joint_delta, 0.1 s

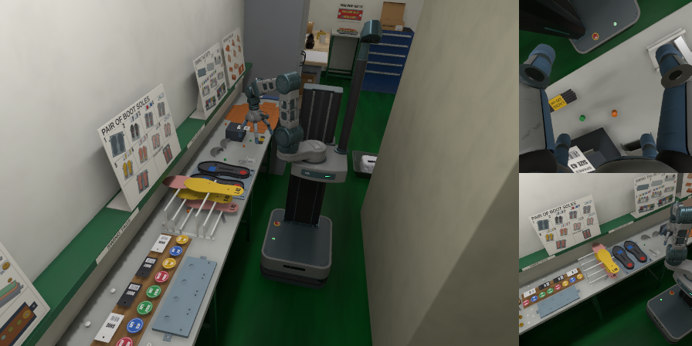R joints 55 70 2 121 10 61 -59, -39 -348 967, -2 11 -99, 26 -96 -11, 160, tips 0 -93 157, 93 0 158, 0 93 157, -93 0 158. Torso joints 578. Base. Camera 1645 -35 1855, -82 -13 -56, -20 98 5

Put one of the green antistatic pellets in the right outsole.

R553523501481521526464500i500500500m500500500r500500500 B500500500
